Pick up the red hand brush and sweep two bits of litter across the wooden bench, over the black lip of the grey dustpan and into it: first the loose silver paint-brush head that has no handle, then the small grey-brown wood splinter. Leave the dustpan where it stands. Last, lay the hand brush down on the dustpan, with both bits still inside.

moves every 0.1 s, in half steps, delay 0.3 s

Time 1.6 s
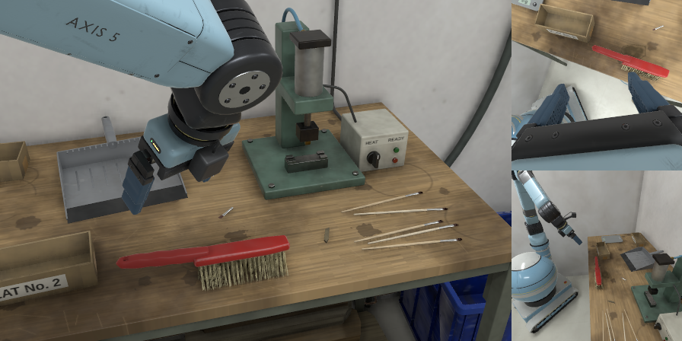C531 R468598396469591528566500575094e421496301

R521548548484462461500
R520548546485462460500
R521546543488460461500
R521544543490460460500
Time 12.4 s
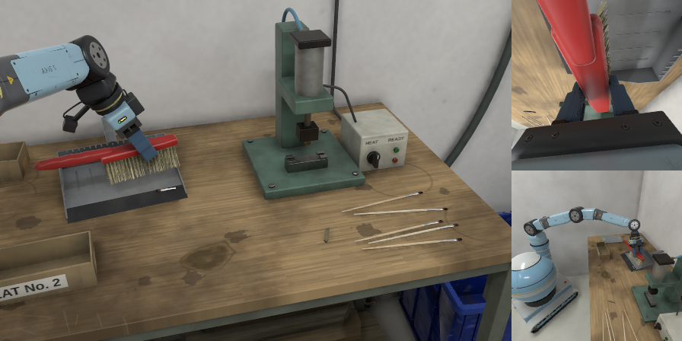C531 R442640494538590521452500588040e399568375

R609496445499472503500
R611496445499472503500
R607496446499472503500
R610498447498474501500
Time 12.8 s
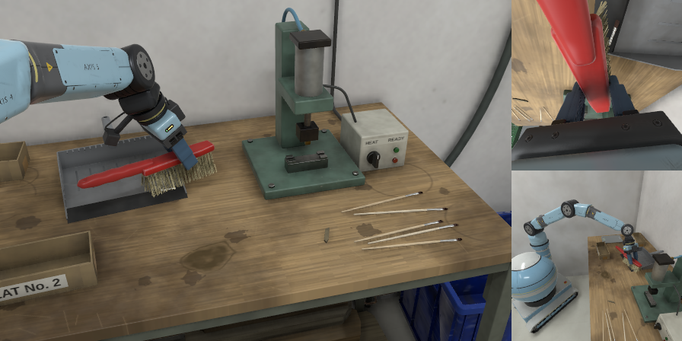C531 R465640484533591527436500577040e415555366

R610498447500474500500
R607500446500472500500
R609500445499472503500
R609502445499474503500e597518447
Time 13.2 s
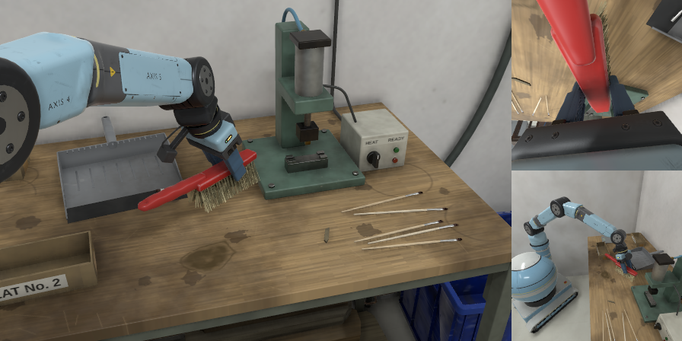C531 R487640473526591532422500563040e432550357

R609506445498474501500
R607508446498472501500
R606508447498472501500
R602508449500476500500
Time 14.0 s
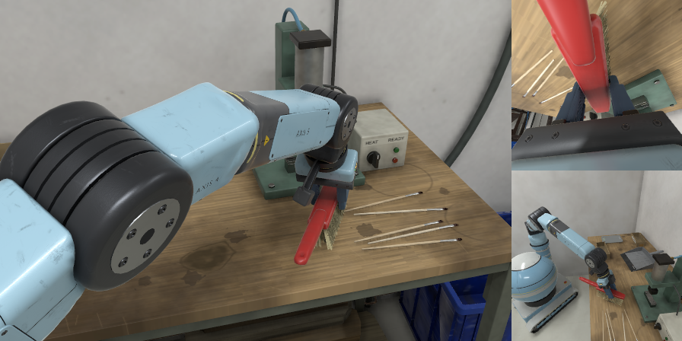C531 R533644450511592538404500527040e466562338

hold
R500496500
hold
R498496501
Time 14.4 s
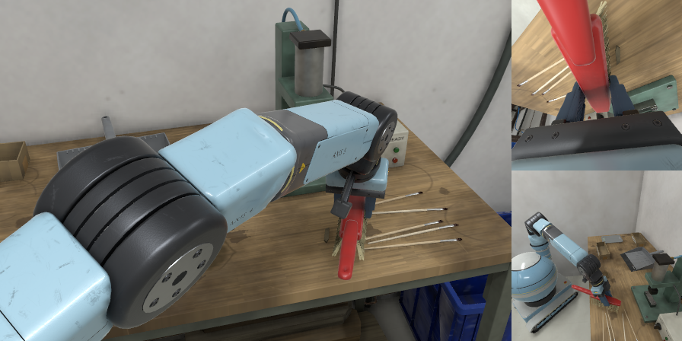C531 R537644447509592539403500523040e470566335

R485496505498504501500
R467496509500510500500
R440496518500518500500
R418496524500526500500e450444520
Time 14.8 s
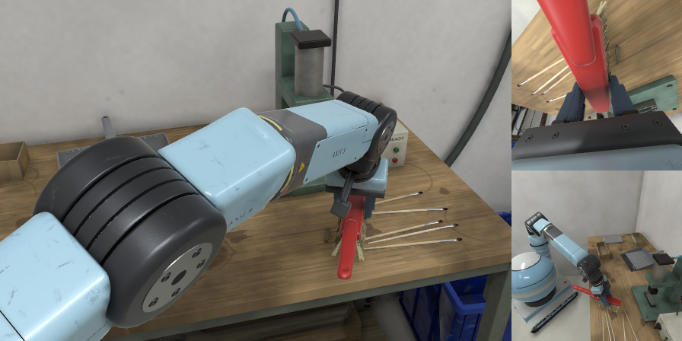C531 R536644448509592539403500524040e469565336

R398498533499530498500e432440530
R392496534499532498500e417442540
R386496535500534500500
R387496532500534500500
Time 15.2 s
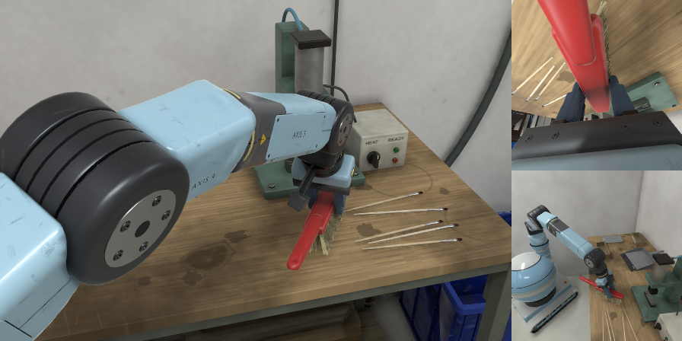C531 R520645453517591537409500541040e459554340

R387498532500534500500
R388496534500534500500
R388496534499534498500
R385496533499534498500
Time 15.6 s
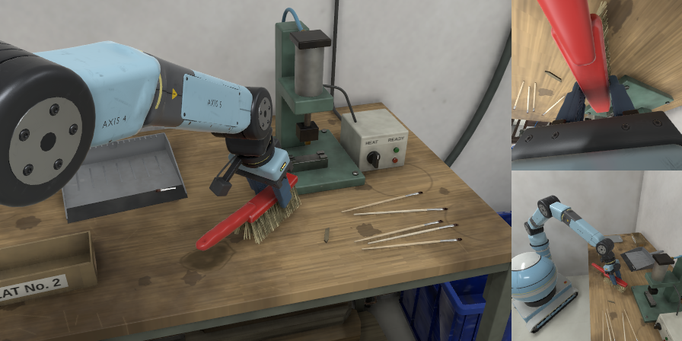C531 R496645460526591532421500562040e438545350

R385498533500536500500
R387498532500536500500e405512537
R387498532500534500500
R390498530500532500500
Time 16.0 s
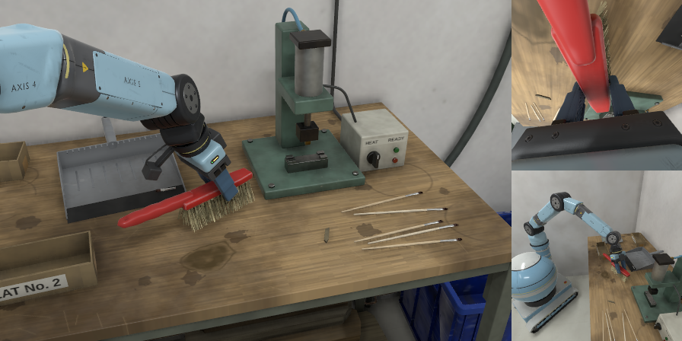C531 R472645468534591525440500580040e415544360

R405498528500528500500
R426502522500522500500
R452512516500514500500
R474522515
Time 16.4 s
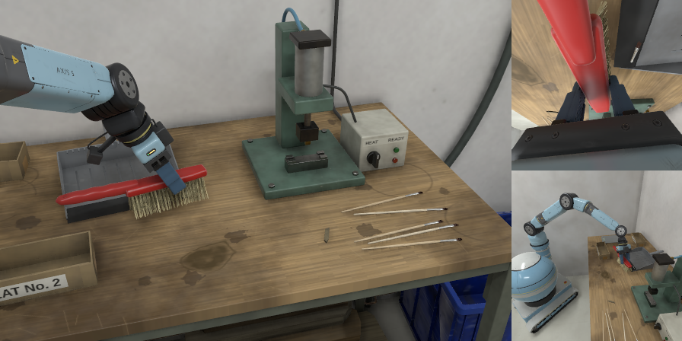C531 R450645474539591516460500592040e398548367

R488530512500502500500
R494524514
R492514520
R492500524
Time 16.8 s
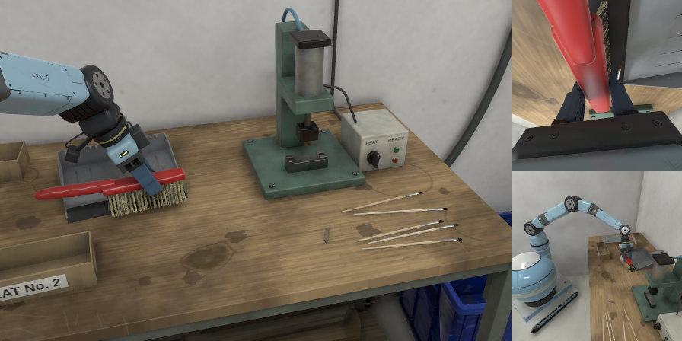C531 R443650478540590514467500594040e392554370

R491498527
R489496528
R487496528503498501500
R487498528
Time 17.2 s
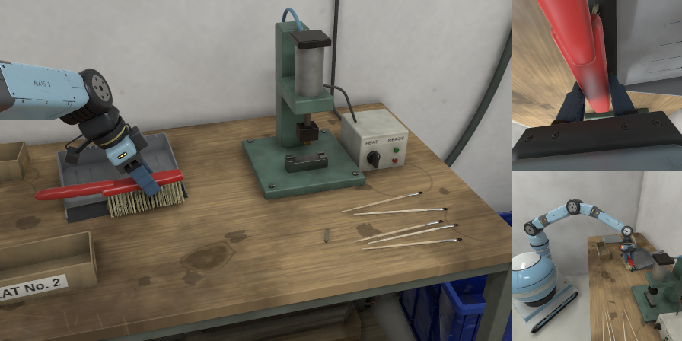C531 R440651483540590514467501594040e392560373

R487498528503498501500
R487502528503496501500
R485502529504496503500
R485502529504496503500
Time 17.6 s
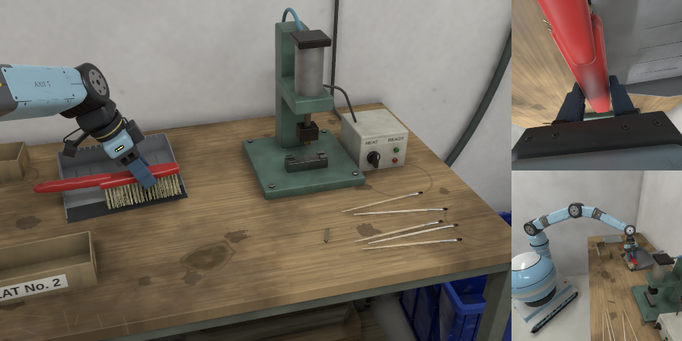C531 R438651488540590515466500594040e392567375

R484502532506496504500
R485502534508496503500
R485502534508496503500
R484500532508494503500
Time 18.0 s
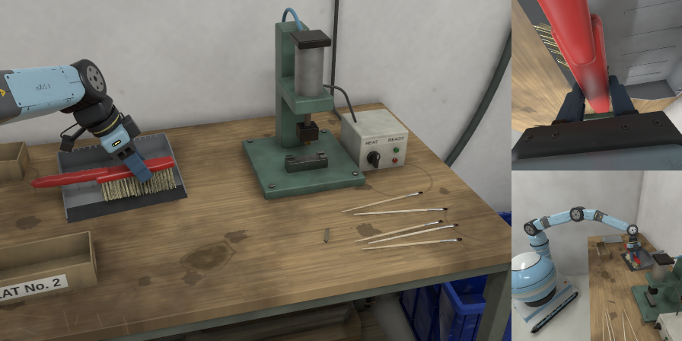C531 R434651495538591519463496593040e393574377

R493490517504496500500
R499480498499498498500
R511468477495498498500
R520464464492496497500
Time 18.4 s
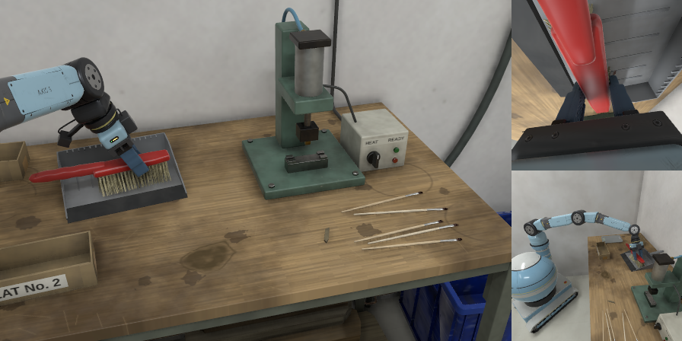C531 R432650500537590523460493591040e393579378

R523468460492496497500
R518478467492496497500
R511488481
hold
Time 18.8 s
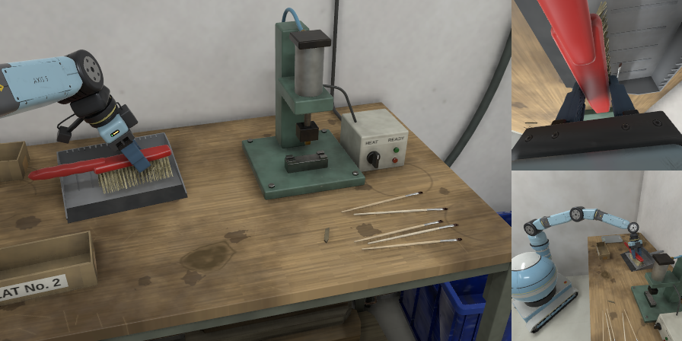C531 R435645494538590520458498591040e393569376

hold
hold
hold
hold
R500494500
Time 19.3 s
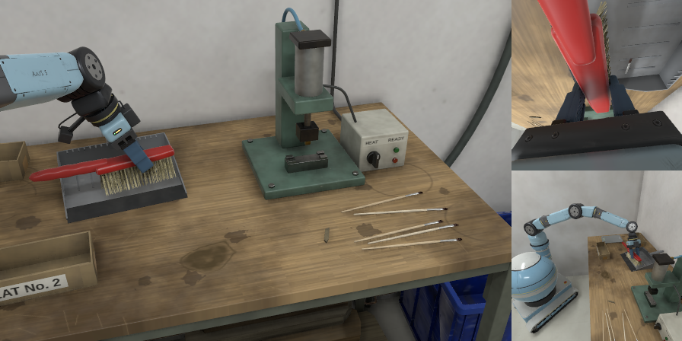C531 R436644492538590519457500590040e393566375

hold
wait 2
R516496492500496500500
R536496483498490501500
R564494472499484503500e547456478
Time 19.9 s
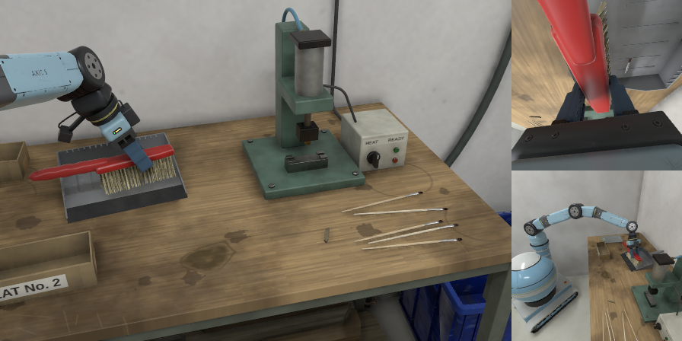C531 R436644492538590519457500590040e393566375

R584496462499478503500e563446470
R604494452498472501500e575444462
R609496450498470501500
R613496448499470503500
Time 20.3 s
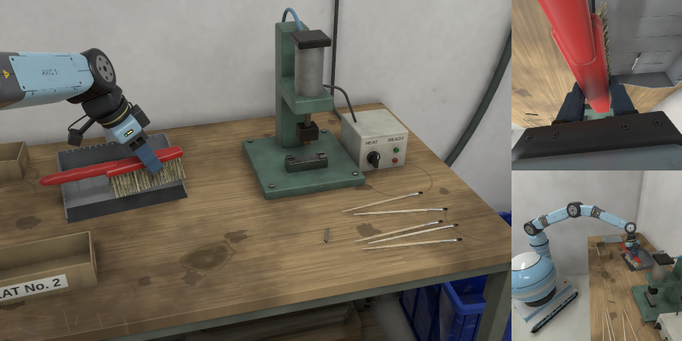C531 R446644488536591521449500586040e401558371

R612498446499470503500
R613496448498470501500
R613498448498470501500
R614496447499470503500
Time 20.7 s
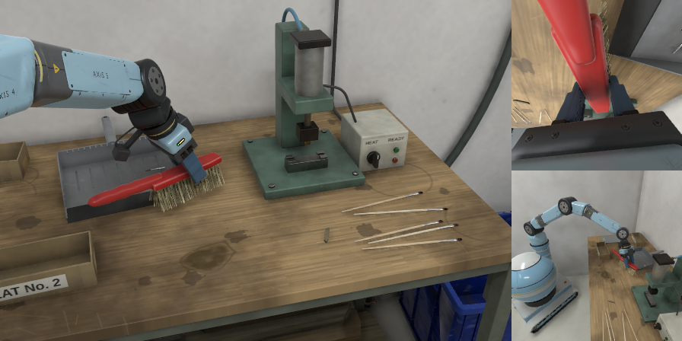C531 R469644478530591528431500573040e419550362

R614496445499470503500
R612496446498470501500e602514444
R610498447498470501500
R612498446499470503500
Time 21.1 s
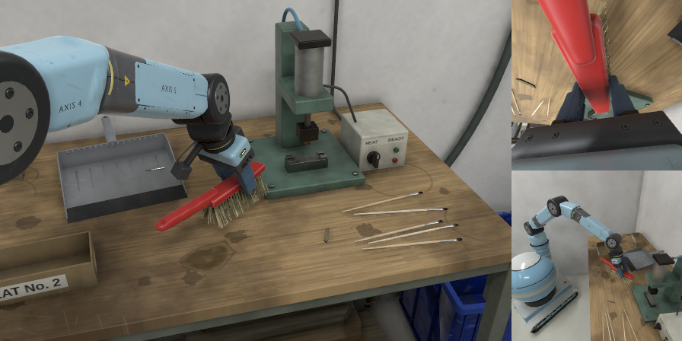C531 R493644467523592533417500556040e440549352

R608498448499472503500
R597498453500474500500
R579502462500478500500
R554512474500486500500
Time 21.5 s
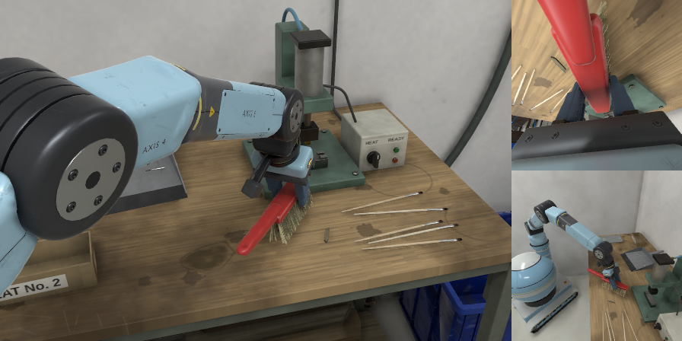C531 R516644455514592536407500536040e459555341

R531522485500492500500
R509530496
R497528499
R471520505498496501500
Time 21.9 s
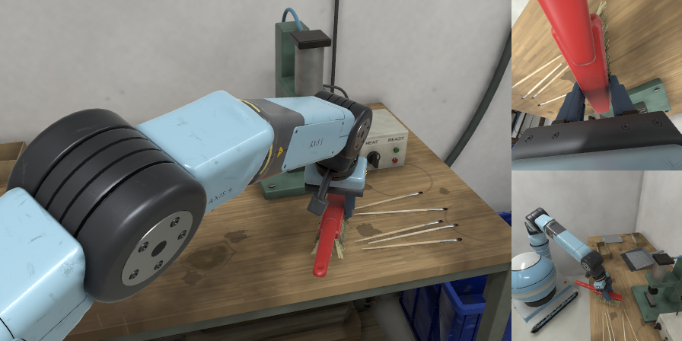C531 R530646448508592538403500523040e468563336

R450506506497492499500
R433498508499490498500
R426496507500490500500e485460492
R423496506498490501500
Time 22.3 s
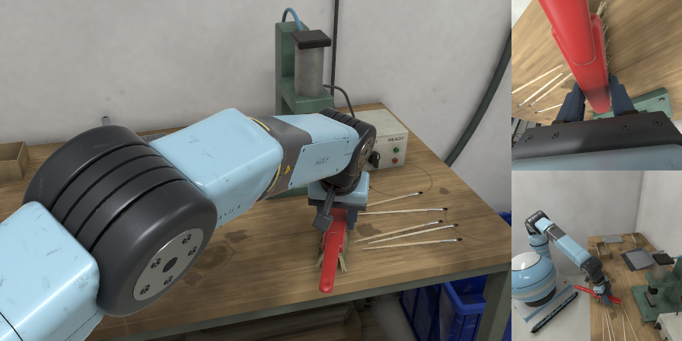C531 R526652449507592538402500519040e467562337

R421496507499492503500
R421496507
R426496507500498500500
R426496507
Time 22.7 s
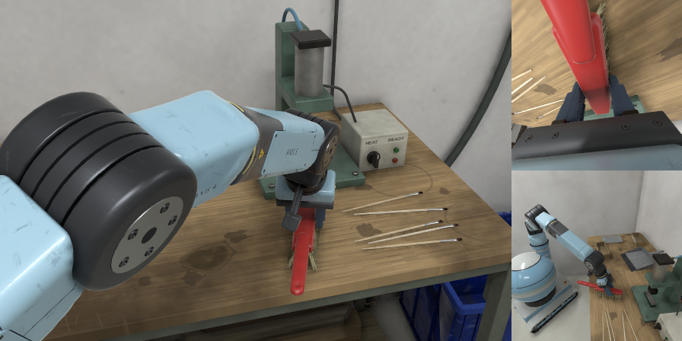C531 R512652450505592538401500513040e463554336

R424496508
R425496510500504500500
R427496509498508501500
R427496510498512501500
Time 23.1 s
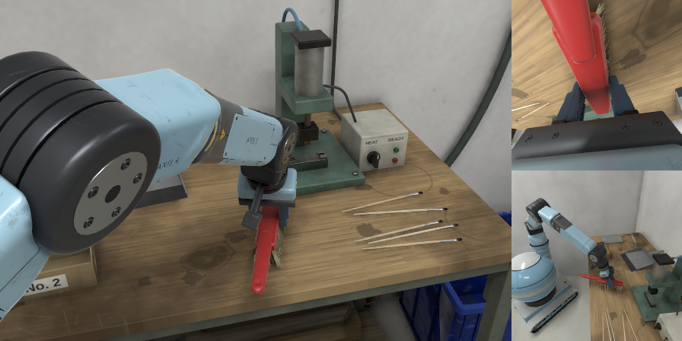C531 R496652452505592539401500512040e456546338

R428496512500516500500
R429496514500520500500
R430496516500524500500
R433496517500530500500
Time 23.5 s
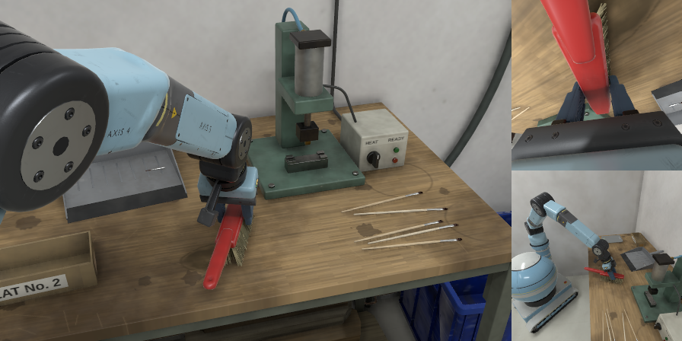C531 R478652455508592538402500520040e444540342

R434496519500534500500
R440498522497540499500
R444496522497544499500e405506543
R449496522500548500500e406512541
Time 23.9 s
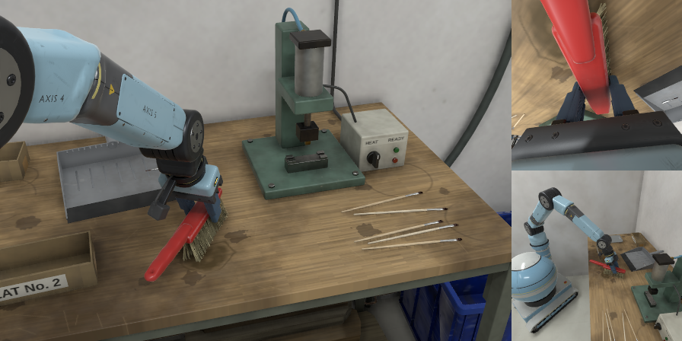C531 R464652458515592536408500540040e427536350

R458498523500552500500e406522541
R458500524500556500500e409532541
R464498522499556498500
R467498520500554500500
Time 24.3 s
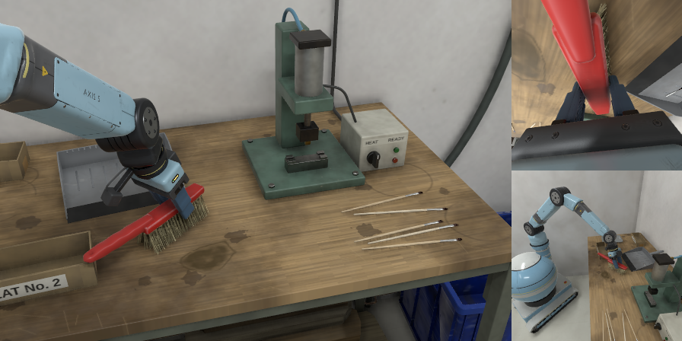C531 R454652463525592529425500566040e407538359

R473498522500548500500
R479498526501534497500
R481500529502522495500
R483500530502512495500
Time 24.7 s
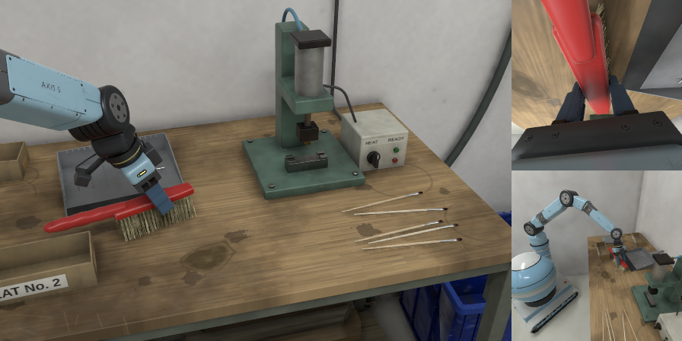C531 R447652467535592517456500590040e392546366

R488500530500506496500
R489500532
R490500534502502499500
R490500534
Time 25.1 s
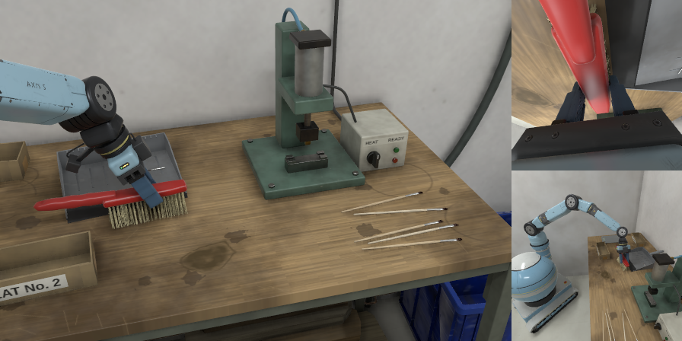C531 R443652474540591512470501595040e387555371

R490498534
R488496535501498502500
R490496534501496502500
R489498532503496501500
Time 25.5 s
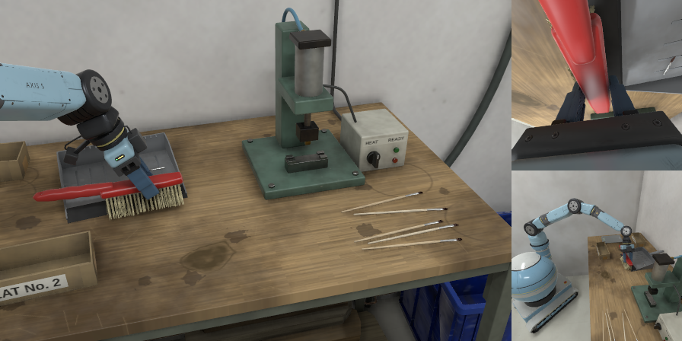C531 R440651481541591511472501596040e387562374

R485500534504494500500
R485500534505494502500
R485502534506494504500
R483502535508492503500
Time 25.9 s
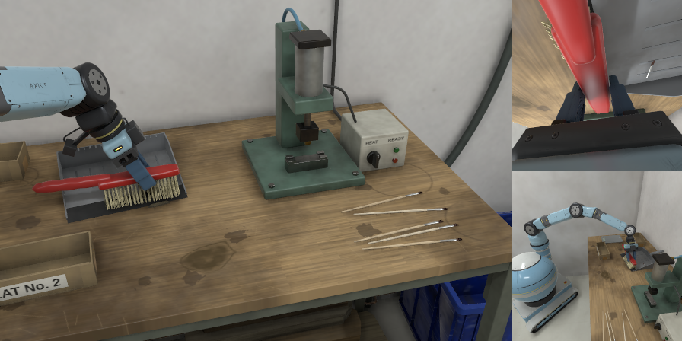C531 R438651487540591513470500595040e389569376

R482504537507492501500
R482502537507492501500
R485500534505492502500
R488494521
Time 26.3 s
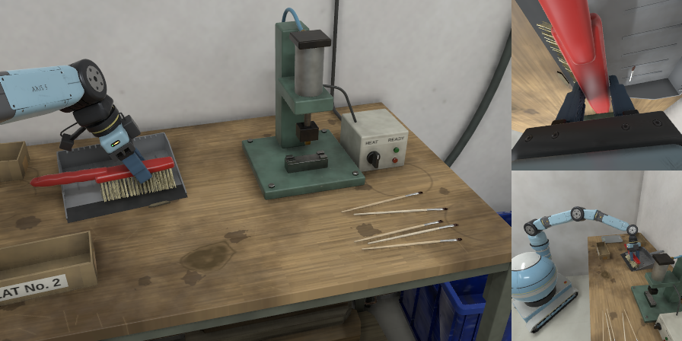C531 R434651495538591518465496594040e390576378

R496486506497498499500
R500472491492498497500
R502466486488498494500
R501474488492500497500
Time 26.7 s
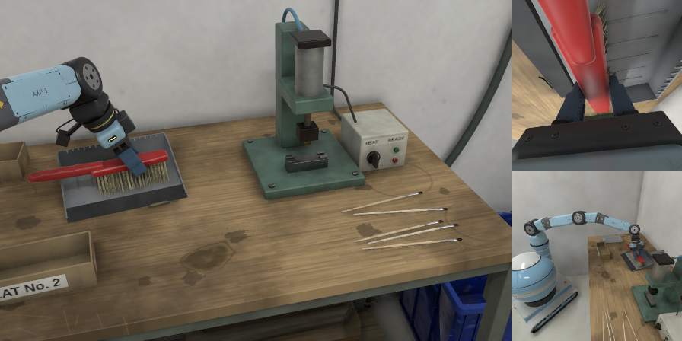C531 R431650500537591521461494592040e391582379

hold
hold
hold
R506496486500502500500
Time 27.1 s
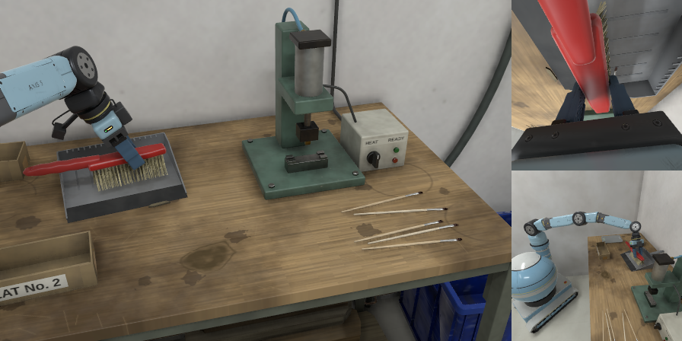C531 R431646498539591516461500592040e391583379

R515494471
R526492452500504500500
R532494438501508502500
R536494427499510503500
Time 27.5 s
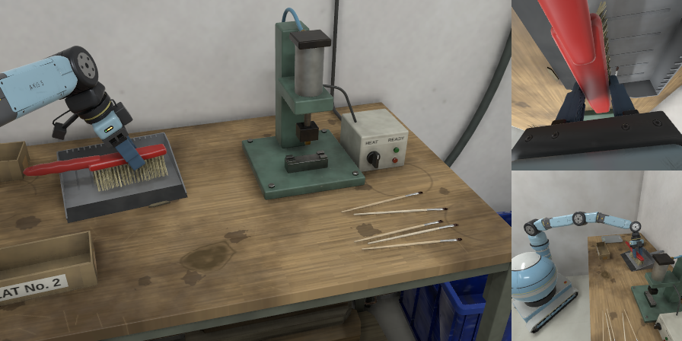C531 R432646495539591516462500592040e389576378

R537494425498510501500
R533500431498508501500
R527504441498506501500
R523514456499506503500
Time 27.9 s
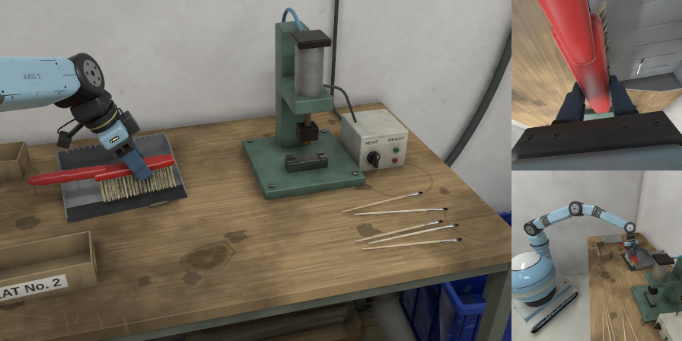C531 R440646481540591514467500595040e387558372

R515522471
R508524485
R502520495
hold
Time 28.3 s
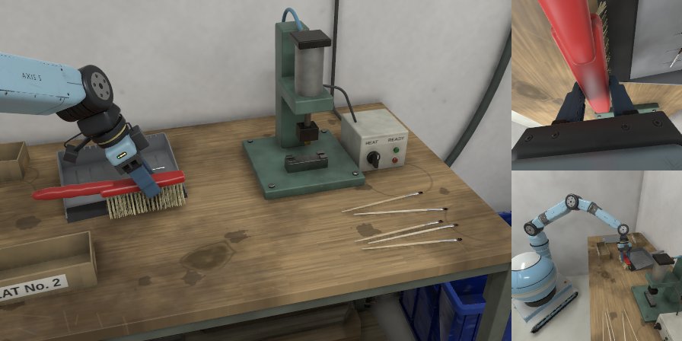C531 R444650472539591512471500596040e387551369

R499502498
hold
hold
R496502511
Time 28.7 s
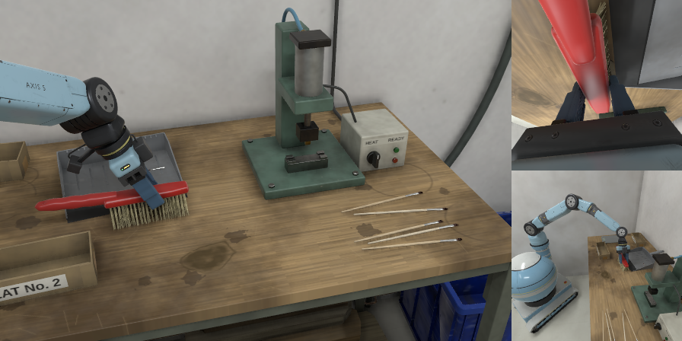C531 R445652471539591512471500596040e387551369

R491502522
R488502530
R486502531
R487500533
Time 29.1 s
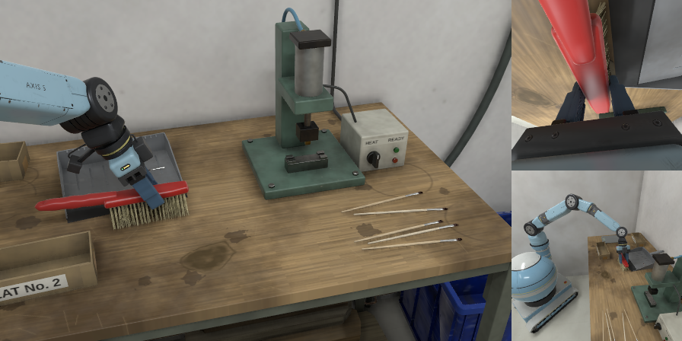C531 R444652473539591512471500596040e387554370

R485496534501500502500
R487494533
R487494533
R485496534500498500500
